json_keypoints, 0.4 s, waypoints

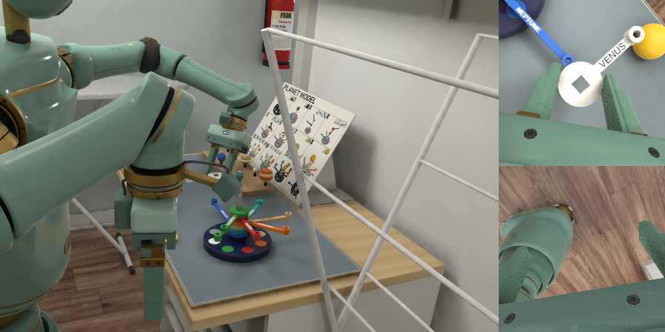R 338 -367 245, 0 0 -100, 0 -100 0, 110. L 473 290 114, -33 -38 -86, -76 64 1, 42. Base. Camera 353 -890 601, 16 92 -36, 99 -15 7
{"right": {"points": [337.5, -366.7, 364.8, 337.7, -301.6, 244.9, 337.7, -431.6, 244.8]}, "left": {"points": [513.0, 335.2, 218.1, 449.4, 310.0, 114.7, 497.0, 269.9, 113.9]}, "base": [0.0, 0.0, 0.000]}

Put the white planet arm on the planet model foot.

{"right": {"points": [337.6, -367.0, 364.8, 337.8, -301.9, 244.8, 337.8, -431.9, 244.7]}, "left": {"points": [538.9, 203.8, 269.1, 480.2, 173.1, 165.7, 521.1, 140.6, 165.3]}, "base": [0.1, -0.1, 0.000]}
